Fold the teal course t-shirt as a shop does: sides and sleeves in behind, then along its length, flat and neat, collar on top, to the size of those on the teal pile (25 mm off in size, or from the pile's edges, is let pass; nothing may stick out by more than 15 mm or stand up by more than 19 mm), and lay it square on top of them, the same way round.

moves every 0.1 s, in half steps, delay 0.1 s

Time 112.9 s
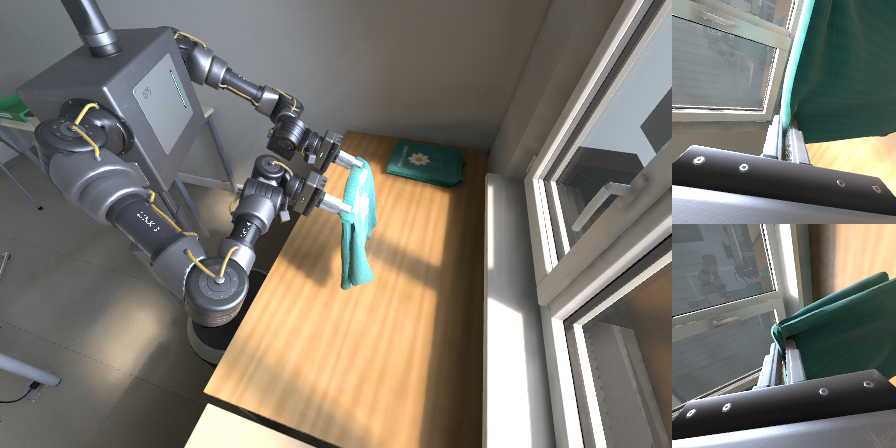C549 R503639381588542480459591509008e443619315 L513639426588542479459591509007e452636505

L497498503
L500498500
hold
hold
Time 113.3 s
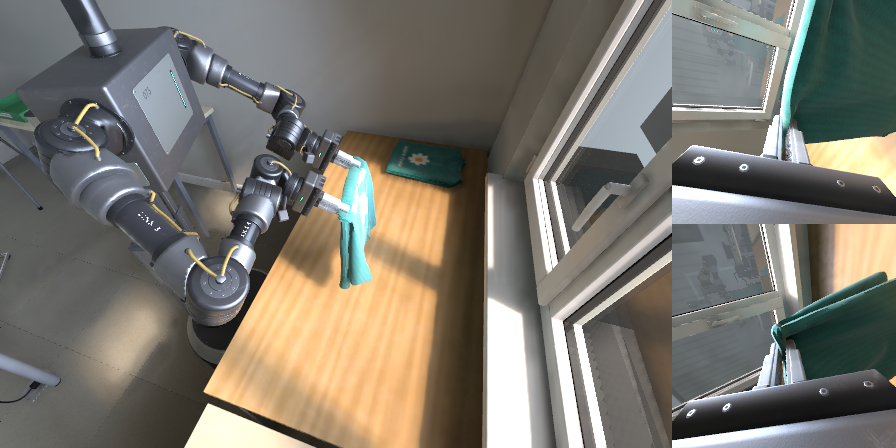C549 R503640381588542480459591509008e443619316 L513639426588542480459591509007e454633505

hold
hold
hold
hold
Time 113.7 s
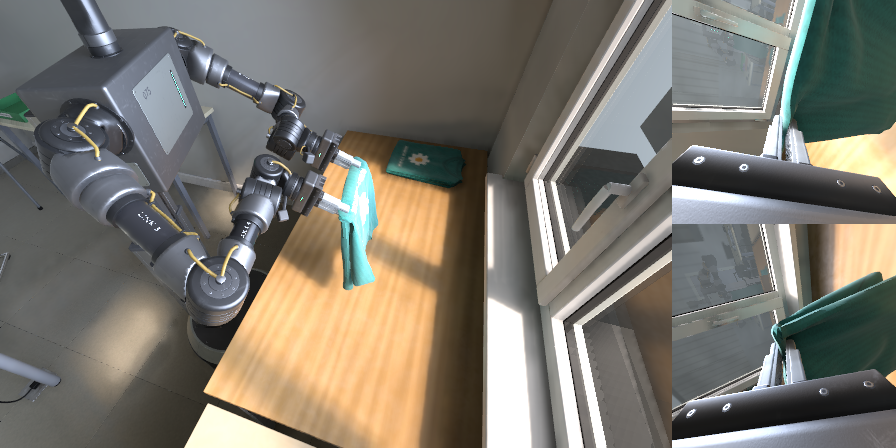C549 R503639381588542480459591510008e443619316 L513639426588542480459591509007e454633505

hold
hold
hold
hold
hold
